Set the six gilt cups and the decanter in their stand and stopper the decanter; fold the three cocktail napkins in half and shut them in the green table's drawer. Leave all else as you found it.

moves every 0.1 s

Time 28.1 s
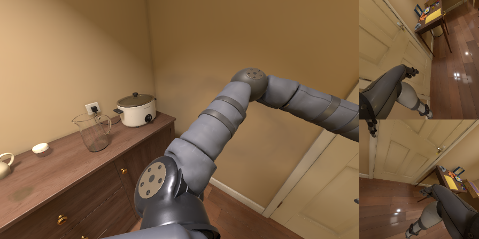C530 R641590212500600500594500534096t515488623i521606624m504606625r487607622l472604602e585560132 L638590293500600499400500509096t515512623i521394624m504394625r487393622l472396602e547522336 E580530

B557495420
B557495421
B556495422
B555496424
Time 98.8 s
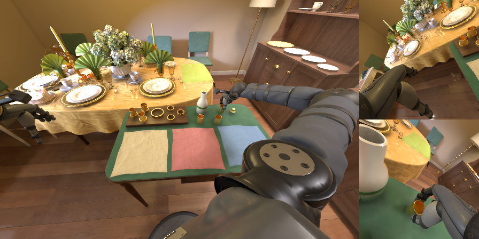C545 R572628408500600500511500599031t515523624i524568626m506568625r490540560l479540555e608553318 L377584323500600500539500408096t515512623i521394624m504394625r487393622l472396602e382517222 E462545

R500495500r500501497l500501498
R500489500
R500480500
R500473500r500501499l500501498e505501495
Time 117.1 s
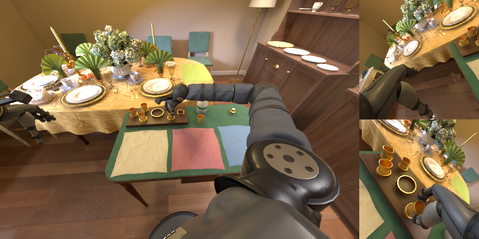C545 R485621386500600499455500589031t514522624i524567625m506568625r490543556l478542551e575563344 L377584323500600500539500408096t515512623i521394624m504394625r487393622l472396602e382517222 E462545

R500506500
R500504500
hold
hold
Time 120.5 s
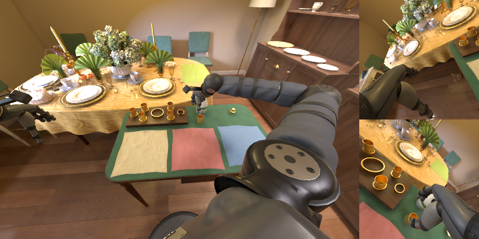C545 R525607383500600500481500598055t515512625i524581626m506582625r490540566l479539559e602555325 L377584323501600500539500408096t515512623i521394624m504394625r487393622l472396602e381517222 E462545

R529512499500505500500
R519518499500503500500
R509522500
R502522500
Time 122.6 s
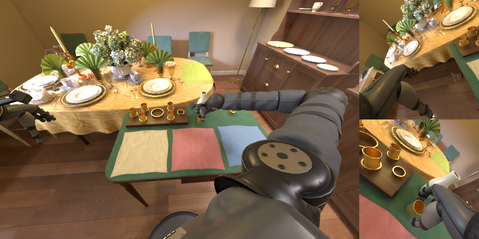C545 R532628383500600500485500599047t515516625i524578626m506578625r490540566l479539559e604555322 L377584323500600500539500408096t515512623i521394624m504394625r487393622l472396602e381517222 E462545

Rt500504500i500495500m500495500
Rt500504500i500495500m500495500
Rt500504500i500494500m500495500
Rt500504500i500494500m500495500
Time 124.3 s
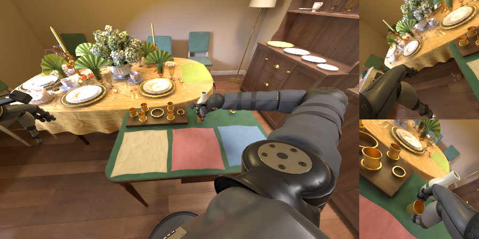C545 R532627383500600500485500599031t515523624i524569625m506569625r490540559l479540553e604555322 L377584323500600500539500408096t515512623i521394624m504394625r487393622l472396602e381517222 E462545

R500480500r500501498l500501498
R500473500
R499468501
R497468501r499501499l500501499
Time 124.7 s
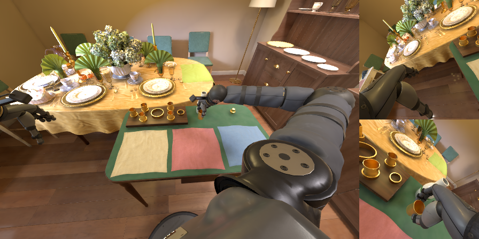C545 R532616383500600500485500599031t515523624i524569625m506569625r490541557l478541551e606554320 L377584323500600500539500408096t515512623i521394624m504394625r487393622l472396602e381517222 E462545

R490470504
R482474509
R471482515500501500500
R463489519500502500500e469505531 Le500500499
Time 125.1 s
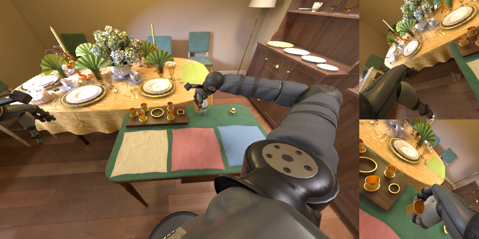C545 R524605387500600500486500599031t515523624i524569625m506569625r490542556l478541551e600555327 L377584323500600500539500408096t515512623i521394624m504394625r487393622l472396602e381517222 E462545

R459493520
R460495519500501500500
R466501516500502500500
R473504513
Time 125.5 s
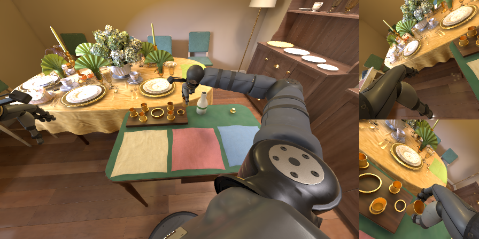C545 R507604395500600499488501599031t515523624i524569625m506569625r490542556l478541551e585557339 L377584323500600500539500408096t515512623i521394624m504394625r487393622l472396602e382517222 E462545

R481510509
R488516506
R495520502
R500520500
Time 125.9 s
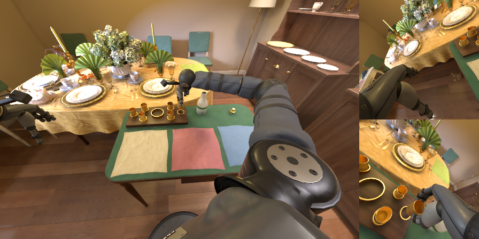C545 R501610398501600500489500599031t515523624i524569625m506569625r490542556l478541551e579559342 L377584323500600500539500408096t515512623i521394624m504394625r487393622l472396602e382517222 E462545

R500517500
R500513500
R500507499
hold
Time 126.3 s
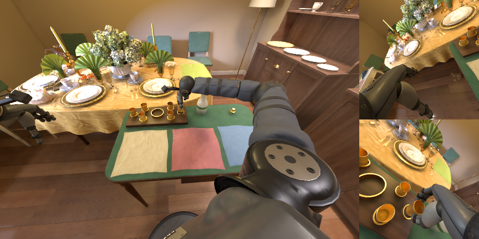C545 R501616398500600500488500599031t515523624i524569625m506569625r490542556l478541551e579561342 L377584323500600500539500408096t515512623i521394624m504394625r487393622l472396602e382517222 E462545

hold
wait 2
R500503500
R501506499
R501507499
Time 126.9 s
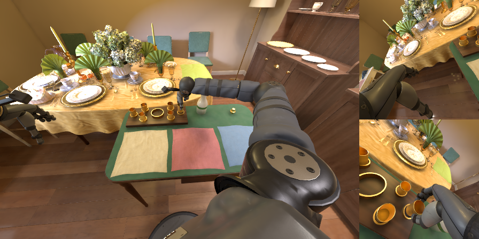C545 R501617398500600500488500599031t515523624i524569625m506569625r490542556l478541551e579561342 L377584323501600500539500408096t515512623i521394624m504394625r487393622l472396602e382517222 E462545

R501507500
R500508500
R500508499
R500507499
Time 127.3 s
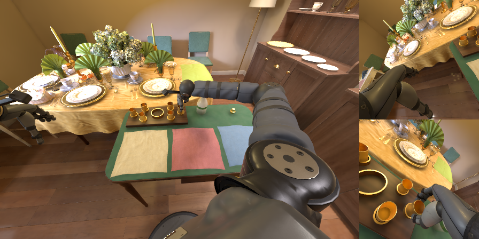C545 R501621398500600500488500599031t515523624i524569625m506569625r490542556l478541551e579562342 L377584323500600500539500408096t515512623i521394624m504394625r487393622l472396602e382517222 E462545

R500506500
hold
hold
Rt503519496r500501500
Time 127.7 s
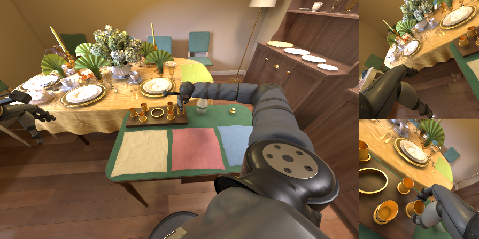C545 R501622398500600500488500599031t515523624i524568625m506568625r490542556l478541551e579563342 L377584323500600500539500408096t515512623i521394624m504394625r487393622l472396602e382517222 E462545

hold
Rt502514497i498492498m500494498
Rt500505499i499497499m500498499
Rt499499500i500501500m500501500r500499500
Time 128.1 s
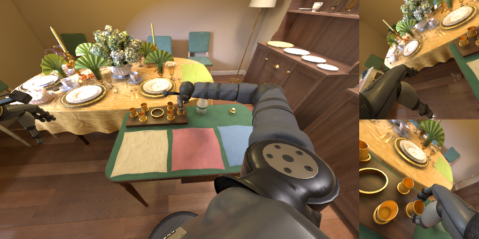C545 R501622398500600500488500599033t515522624i524569625m506569625r490543556l478541551e579563342 L377584323500600500539500408096t515512623i521394624m504394625r487393622l472396602e382517222 E462545

Rt499498500i501502500m500502500
Rt500497500i500503500m500503500
Rt500496500i500504500m500504500
Rt500492500i500509500m500509500r500499504l500499501
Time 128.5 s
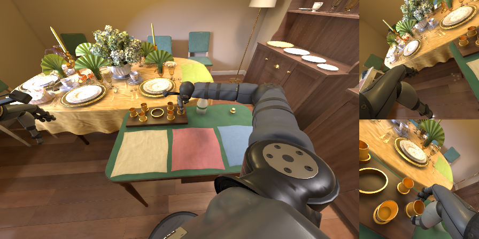C545 R501622398500600500488500599041t515518625i524573625m506573625r490542556l478541551e579563342 L377584323500600500539500408096t515512623i521394624m504394625r487393622l472396602e382517222 E462545

Rt500494500i500508500l501498505
Rt500497500r500499507l500499504
Ri499502500m500502500l500499503
Rr500500504l500499505
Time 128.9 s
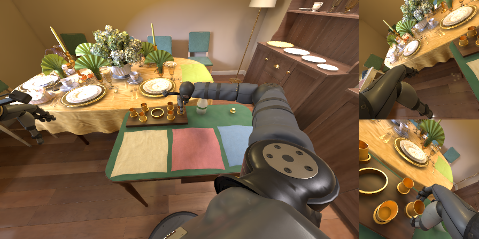C545 R501622398500600500488500599052t515513625i524580625m506580625r490540563l478539555e579563342 L377584323500600500539500408096t515512623i521394624m504394625r487393622l472396602e382517222 E462545

Rr500500502
Rr500500502l501500503
hold
hold
R500496500t500496500i500504500m500505500
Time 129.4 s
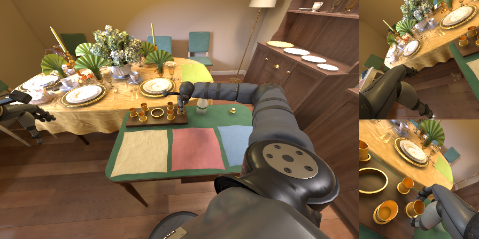C545 R501622398500600500488500599052t515513625i524580625m506580625r490540566l479539559e579563342 L377584323500600500539500408096t515512623i521394624m504394625r487393622l472396602e382517222 E462545

R500490500
R500482500
R500475499m500501500
R500469499
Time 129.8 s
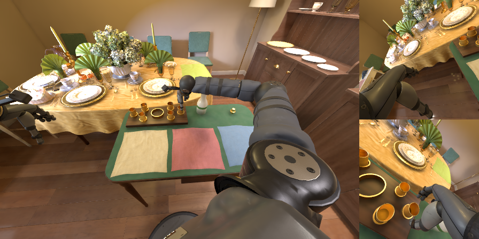C545 R501613398500600500488500599060t515509625i524584625m506585625r490540566l479539559e579561342 L377584323500600500539500408096t515512623i521394624m504394625r487393622l472396602e382517222 E462545

R500465500
R500464500
R501464500
R504465501
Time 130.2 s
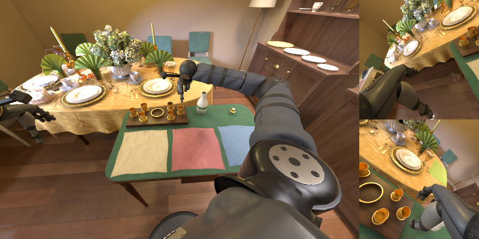C545 R502597398500600500488500599060t515509625i524584625m506585625r490540566l479539559e579557342 L377584323500600500539500408096t515512623i521394624m504394625r487393622l472396602e382517222 E462545

R510466503
R520473506500501500500
R530481510
R538490512500502500500
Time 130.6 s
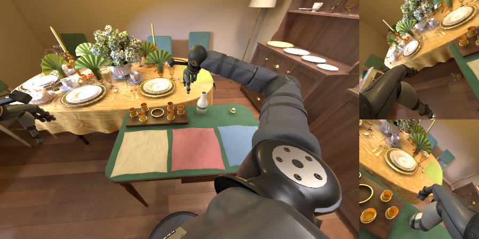C545 R512587401500600500490500599060t515509625i524584625m506585625r490540566l479539559e584554340 L377584323501600500539500408096t515512623i521394624m504394625r487393622l472396602e382517222 E462545

R541496512500502501500
R541499513500502500500
R540499513500502500500
R535501511
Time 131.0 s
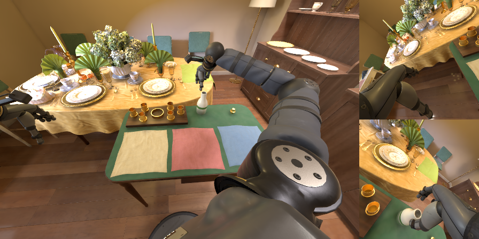C545 R530586407499600500493500600060t515509625i524584625m506585625r490540566l479539559e593554333 L377584323501600500539500408096t515512623i521394624m504394625r487393622l472396602e381517222 E462545

R529506509500502500500
R519513505
R509518503
R503516501
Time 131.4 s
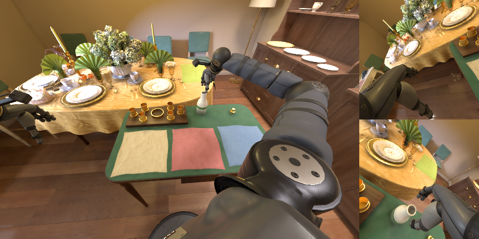C545 R537592409500600500494500600060t515509625i524584625m506585625r490540566l479539559e597554330 L377584323500600500539500408096t515512623i521394624m504394625r487393622l472396602e381517222 E462545

R501512500
R500506500
hold
hold
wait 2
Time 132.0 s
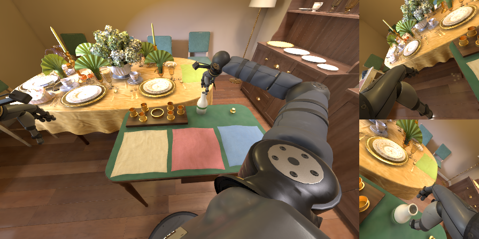C545 R537595409500600500494500600060t515509625i524584625m506585625r490540566l479539559e598555329 L377584323500600500539500408096t515512623i521394624m504394625r487393622l472396602e382517222 E462545

R499505499
R499510499
R500515500
R500518501500499500500
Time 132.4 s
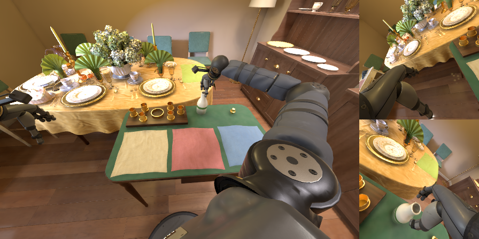C545 R537600409500600500494500600060t515509625i524584625m506585625r490540566l479539559e598555329 L377584323500600500539500408096t515512623i521394624m504394625r487393622l472396602e382517222 E462545

R500516500
R500512500
hold
R500501500
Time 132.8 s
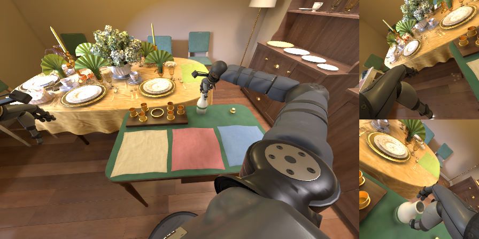C545 R537604409500600500493500600060t515509625i524584625m506585625r490540566l479539559e598556329 L377584323500600500539500408096t515512623i521394624m504394625r487393622l472396602e382517222 E462545

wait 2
Rt500505500i500495500m500495500
hold
Ri500495500m500495500
Rt500504500i500495500m500495500
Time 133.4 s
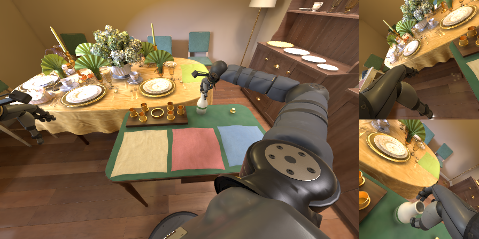C545 R537604409500600500493500600050t515514625i524579625m506579625r490540566l479539559e598556329 L377584323500600500539500408096t515512623i521394624m504394625r487393622l472396602e382517222 E462545

Rt500504500i500495500m500495500
Rt500504500i500495500m500495500
Rt500504500i500495500m500495500
Rt500504500i500495500m500495500
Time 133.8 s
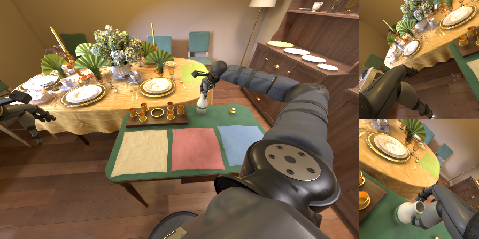C545 R537604409500600500493500600039t515519625i523572625m506573625r490540566l479539559e598556329 L377584323500600500539500408096t515512623i521394624m504394625r487393622l472396602e382517222 E462545

Rt500505500i500495500m500495500
Rt500505500i500495500m500495500
Rt500505500i500495500m500495500
Rt500501500i500495500m500495500
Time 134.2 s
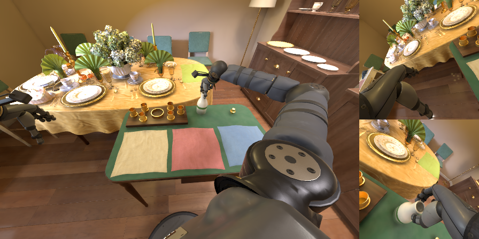C545 R537604409500600500493500600030t515522625i524567626m506568625r490540566l479539559e598556329 L377584323500600500539500408096t515512623i521394624m504394625r487393622l472396602e382517222 E462545

Rt500507498i500497499m500498499
Rt502521494i499491497m500492497r500500498l500501498
Rt503534488i498486495m499487494r500500497
Rt504535487i498483494m499485493l501500497
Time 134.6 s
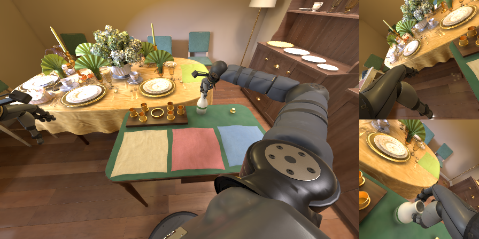C545 R537604409500600500493500600027t515525624i524566625m506567625r490540564l479540557e598556329 L377584323500600500539500408096t515512623i521394624m504394625r487393622l472396602e382517222 E462545

Ri497482494m499483493r500500497l501501498
Rt504534487r500500497l501501498
Rl500500498
Rr500500497l500500498
hold
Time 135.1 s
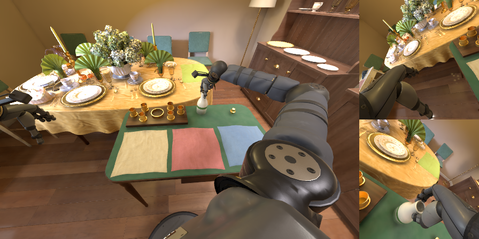C545 R537604409500600500493500600026t515525624i523566625m505566625r490540560l479540554e598556329 L377584323500600500539500408096t515512623i521394624m504394625r487393622l472396602e382517222 E462545

R500497500r500501497l500501498
R500492500
R500485500
R500479499r500501498l500501498
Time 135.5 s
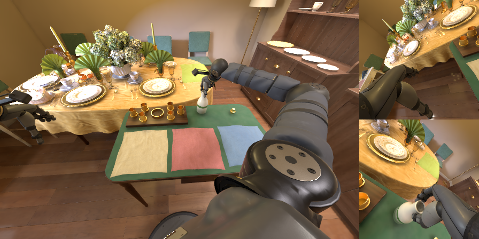C545 R537601409500600500493500600026t515525624i523566625m505566625r490541557l478541552e598555329 L377584323500600500539500408096t515512623i521394624m504394625r487393622l472396602e381517222 E462545

R500475499
R499474499
R499475499
R499475500
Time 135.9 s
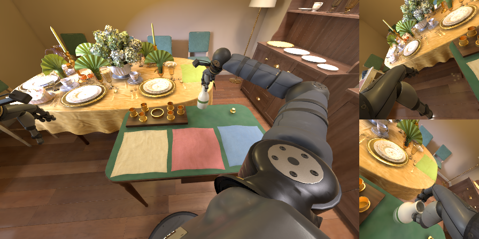C545 R537591409500600500493500600026t515525624i523566625m505566625r490542556l478542551e597555330 L377584323500600500539500408096t515512623i521394624m504394625r487393622l472396602e382517222 E462545

R499476500r499501500
R498476499
R494477498e495494505 Le500500499
R487479497500499500500
